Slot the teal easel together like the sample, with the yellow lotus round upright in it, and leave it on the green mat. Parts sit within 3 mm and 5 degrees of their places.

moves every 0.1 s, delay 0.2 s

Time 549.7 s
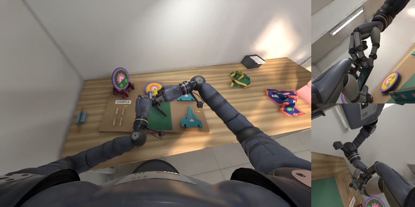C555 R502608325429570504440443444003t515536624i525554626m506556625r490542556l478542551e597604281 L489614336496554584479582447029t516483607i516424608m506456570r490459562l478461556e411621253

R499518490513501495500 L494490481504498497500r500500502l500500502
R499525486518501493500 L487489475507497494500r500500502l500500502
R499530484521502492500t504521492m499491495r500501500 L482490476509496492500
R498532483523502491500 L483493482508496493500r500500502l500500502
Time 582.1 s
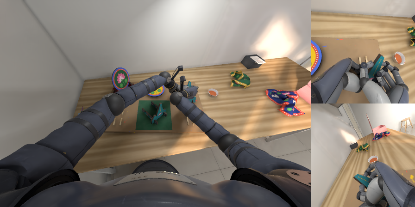C555 R556626375504546589600503493011t517528606i518564608m506545563r490543556l478542551e581616277 L549637363571557459501441419007t515465625i524444627m506443625r490460566l479461560e457585307

Lt501488498i499507499m500501499r500500499l500499499
Lt501484496i498508498m500502498r500500497l500500497
Lt501484495i497509497m500505497l501500497
Lt501485495r500500497l501500497
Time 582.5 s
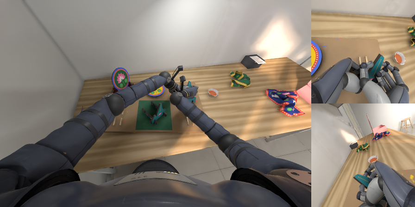C555 R556626375504546589600503493011t517528606i518564608m506545563r490543556l478542551e581616277 L549637363571557459501441419006t515465625i525445626m506444625r490460566l479461559e457585307

Lr500500497l501499497
hold
Lr500500497l500500498
Lr500500497l500500498
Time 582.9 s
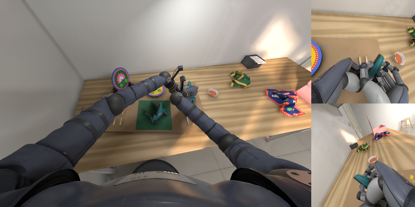C555 R556626375504546589600503493011t517528606i518564608m506545563r490543556l478542551e581616277 L549637363571557459501441419004t515464625i524445627m506445625r490460562l479461556e457585307

Rt499503499i501494498 Lt502483494i498511496m499506497l500500498
Rt500501499i501498499 Lt503475490i497515494m499510495r500499498l500499499
Rt500499500i500501500 Lt503473488i496516493m499511494l500499499
Rt500498500i500502500 Lt503472488l500499499
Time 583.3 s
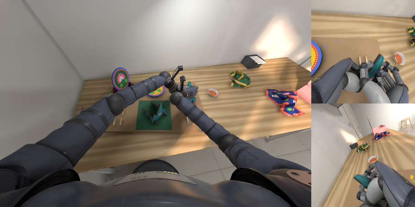C555 R556626375504546589600503493011t517528607i518564608m506545563r490543556l478542551e581616277 L549637363571557459501441419004t515464625i524445627m506445625r490460559l479460553e457585307

Rt499496500i499503500 Lr499499499l500499499
Rt499495501i499504500 Li496516493
Rt498491500i498510499m500499505r500498503l500499501
Rt499492500i499508499m500498507r500496505l501498505 Lr500499499
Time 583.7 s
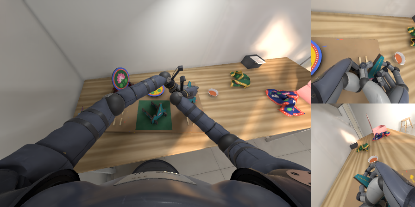C555 R556626375504546589600503493014t517526607i517567609m506545563r490543556l478542551e581616277 L549637363571557459501441419003t515463625i524445626m506445625r490459557l478459552e457585307

Rm500498508r500499505l500499504
Rm500500506r500499503l500499503
R500499498t500499500m500501504r500500502l500500502
R500494490497498500500r500500502e502504491
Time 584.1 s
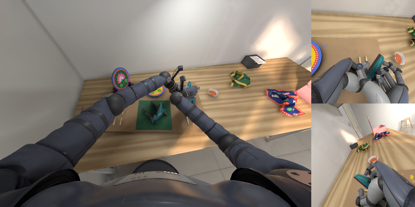C555 R556626375504546589600503493027t516517607i516576608m506543570r490540560l478540555e581616277 L549637363571557459501441419003t514463625i523445626m506445625r490458556l478458551e457585307

R500489481494495500500r500500502l501500502e505507484
R501486480488489501500m500500501r500500502e513502487
R501486484482484501500t500498499r500500502l500500502e521494495
R502487487479482501500t500499499r500500502l500500502e524489502
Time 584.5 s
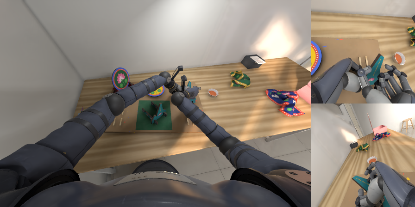C555 R556624371501550587600503497027t516517607i516576608m506544573r490541563l478540557e582617273 L549637363571557459501441419003t514463625i523445626m506445625r490458556l478458551e457585307

R502487489478480502500t500501500r500500502e523486505 L499498500
R501487489479478503500e524483506 L496488498501499500500e486492506
R499486487482477503500t500501500e526480507 L490478495503497501500e473487510
R497486486485478504500e524482504 L479477490505493502500e458489508
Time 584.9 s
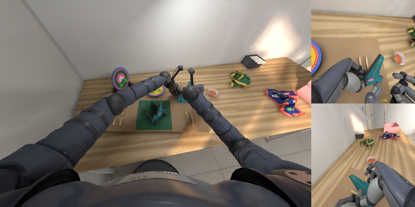C555 R556619364479573565597508522028t516517607i516576608m506544574r490540565l478539559e591613273 L549637363571557459501441420003t514463625i523445626m506445625r490458556l478458551e456585307

R497487486488480505500 L469481485508490503500
R496487485490479506500 L461483480510487504500
R495486483492476507500 L453484476512485505500e447503491
R495484482494473508500 L448485474514483506500
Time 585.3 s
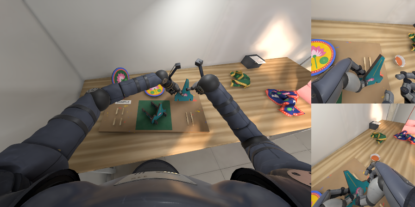C555 R554614357458583537585521548027t516518607i516576608m506544574r490540566l478539560e601606274 L540629360573563471512448415003t514463625i523445626m506445625r490458556l478458551e439580310

R494484481497472510500 L447486474515481506500
R495486482501473511500 L447488474515481506500
R496489483506474511500 L447491474515482506500e467507481
R498496485510476512500 L449495475515482506500e472507482
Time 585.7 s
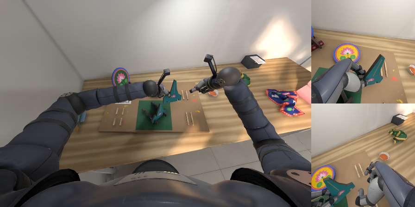C555 R551607348439579509557535574027t516518607i516576608m506544574r490540566l478539560e609602270 L518622350570572504538468413003t514463625i523445626m506445625r490458556l478458551e417582304

R499507487513477512500 L452500476514483505500e478510481
R501517489515479512500 L460506480512485505500e484512483
R502524491517482512500 L472513487508489504500e491512486
R503526493517486510500 L484514493504494503500e496509491
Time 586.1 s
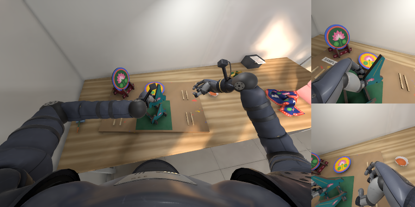C555 R549605341426567493519530593027t516518607i516576608m506544574r490540566l478539560e615602258 L496620340558572537562491422003t514463625i523445626m506445625r490458556l478458551e404586296

R504523495514490507500
R503516497509493505500 L498502500501499500500
hold
hold
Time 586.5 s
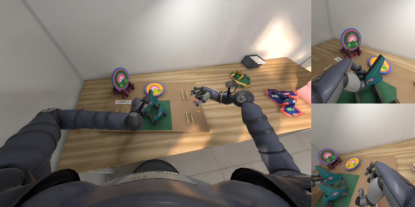C555 R550615338419558491495508600027t516518607i516576608m506544574r490540566l478539560e613608244 L487624336551571549570500428003t514463625i523445626m506445625r490458556l478458551e401589291

hold
L500505501501498500500
L500509502502497499500e504512494
L500507501
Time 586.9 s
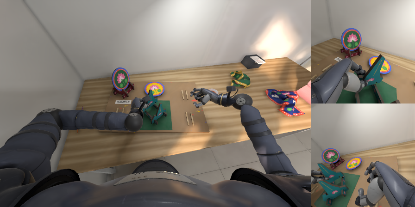C555 R551616338418556490492505600027t516518607i516576608m506544574r490540566l478539560e612609243 L487624336551571550570500429003t514463625i523445626m506445625r490458556l478458551e401589291

L499502500501499500500
hold
hold
L500502499500499499500
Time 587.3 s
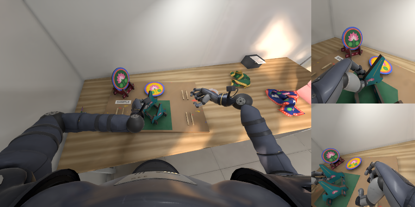C555 R551616338418556490492505600027t516518607i516576608m506544574r490540566l478539560e612609243 L487627337550569552572501431003t514463625i523445626m506445625r490458556l478458551e402592289

L500504499
L500505500
L500505500
L500505499i498515494r500499499
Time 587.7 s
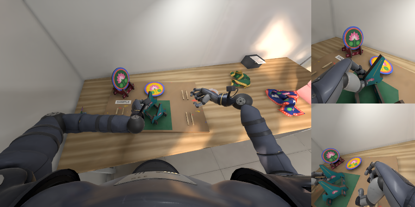C555 R551616338418556490492505600027t516518607i516576608m506544574r490540566l478539560e612609243 L487627337549569553573500432003t514463625i523445626m506445625r490458556l478458551e402593289

L500506499e500507494
hold
hold
Li496513495
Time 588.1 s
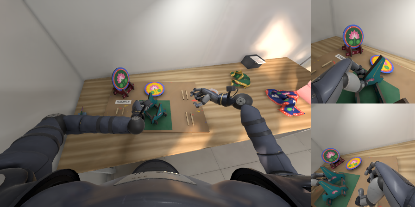C555 R551616338418556490492505600027t516518607i516576608m506544574r490540566l478539560e612609243 L487630337550569553573500432003t514463625i525446626m506444625r490457556l478458551e403595287

hold
hold
L500499500498497499500
L500499501495495498500
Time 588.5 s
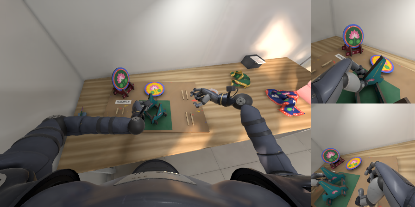C555 R551616338418556490492505600027t516518607i516576608m506544574r490540566l478539560e612609243 L487630337550569553573500432003t514463625i525446626m506444625r490457556l478458551e403595287

L500499501496496498500
Lt505473488
hold
hold
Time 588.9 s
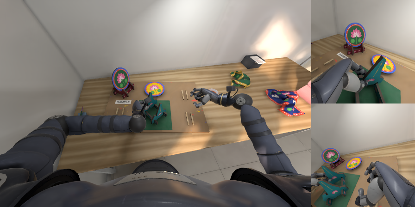C555 R551616338418556490492505600027t516518607i516576608m506544574r490540566l478539560e612609243 L487630337548570552576495435003t514463625i525446626m506444625r490457556l478458551e404596288

L500503499501500500500
L500507499e499508492
L500508499e500510490
L500508499e500509491
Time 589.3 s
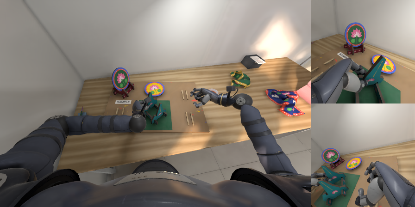C555 R551616338418556490492505600027t516518607i516576608m506544574r490540566l478539560e612609243 L487630337548570553576496436003t514463624i525446626m506444625r490457556l478458551e404597287

L500508500501500500500
L500507500t506473489i496515494m499512494
L500504500
hold
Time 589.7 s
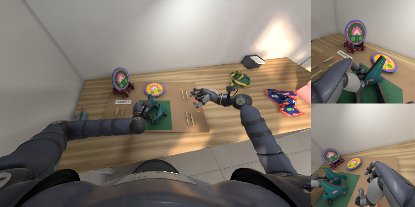C555 R551617338418556490492505600027t516518607i516576608m506544574r490540566l478539560e612609243 L487634337548569553576496436003t514463624i525446626m506444625r490457556l478458551e405601284

hold
hold
Ri500499500 Lt504479492i495510496m501509496
Lt501493498i498503499m500503499
Lt500501500i500499500m500499500
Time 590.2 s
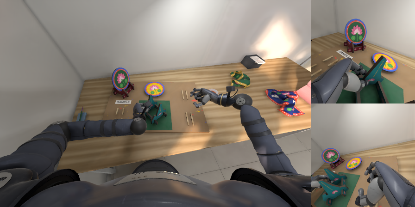C555 R551617338418556490492505600027t516518607i516576608m506544574r490540566l478539560e612609243 L487635337548569553576496436003t515463625i527446626m504444625r490457556l478458551e405601283

Lt500502500i501498500m499498500
Lt500503500i501497500m499497500
Lt500504500i501495500m499496500
Lt500508499i499489499m500491500r500500503l500501502
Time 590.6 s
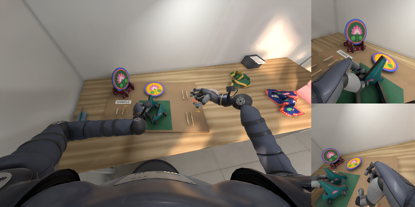C555 R551617338418556490492505600026t516518607i516575608m506544574r490540566l478539560e612609243 L487635337548569553576496436007t515466625i526444627m505442625r490457556l478458551e404601283

Lt500505499i499491499m502494500r500501504l500502505
Li498495499m502497500r500502507l500501504
Li498499500r500501504
R499501501 L499499499r500499504l500500502
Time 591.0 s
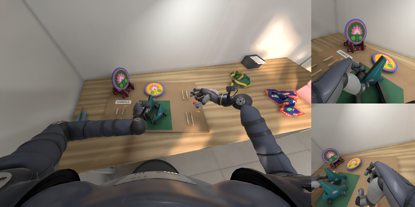C555 R551617338418556490492505600026t516518607i516575608m506544574r490540566l478539560e612609243 L487635337548569553576496436022t515472624i526435626m504435625r490458558l478460553e404601283

R494503507499502498500 L493491493r500500502
R488504515497504495500 L487480488500501500500r500500502
R481506524496505493500 L485466490499506503500l501500502e479480502
R476508530494506492500 L486455496498513508500t500499500r500501501e476467509
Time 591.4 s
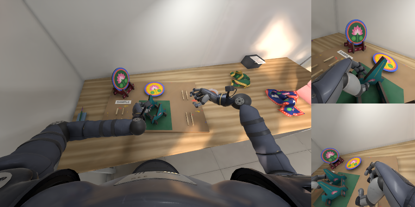C555 R549617339418557491493506600026t516518607i516575608m506544574r490540566l478539560e611610244 L485634336548569553576496436023t515472624i524434626m506435625r490458564l478460557e403600283

R474510534493507490500 L491455506496519512500r500501501e477460513
R473510536493508490500 L497463514495524515500r500501501e479458513
R473510536493508490500 L499479517495526516500l500501501e483461509
R473510535493508489500 L500495517496527516500r500500501e487468505
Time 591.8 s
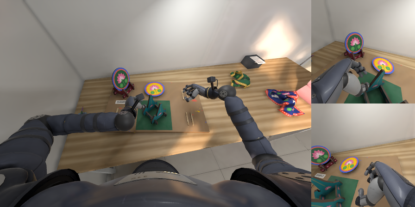C555 R540621351425566492502515599026t516518607i516575608m506544574r490540566l478539560e605611260 L480617333549576542564501423022t515472624i524434626m506435625r490460565l479460559e394588285

R472510535494508489500 L500507516496527516500
R472510536494508490500 L500513517495527516500
R472511536493508490500 L500517517495526516500
R472511536493508489500 L501520517496526516500
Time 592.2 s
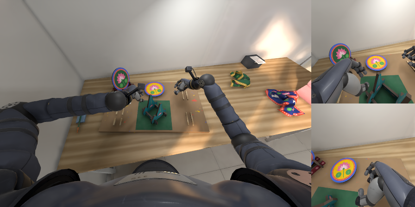C555 R528626367435576493517523596026t516518607i516575608m506544574r490540566l478539560e591610278 L480613340541590518528506404022t515471624i524434626m506435625r490460566l479461560e388574289

R472510536493508489500 L501524516496527516500
R473510536493508490500 L501525515495527516500e513487516
R474511534494508490500 L501524514496525516500e517488518
R476510531495507491500 L502522513497522514500
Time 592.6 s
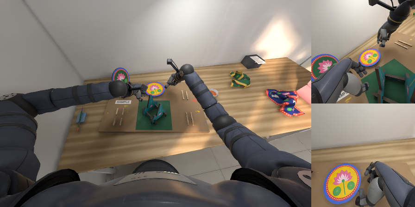C555 R516631383447584491532530590026t516518607i516575608m506544574r490540566l478539560e572602296 L479623346521598498487501401022t515471624i524434626m506435625r490460566l479461560e390568293

R481508524496506493500 L501518510497518511500
R486505517497504495500 L501512507498513508500
R493503508498502497500 L500506503499507504500
R498501502500501499500
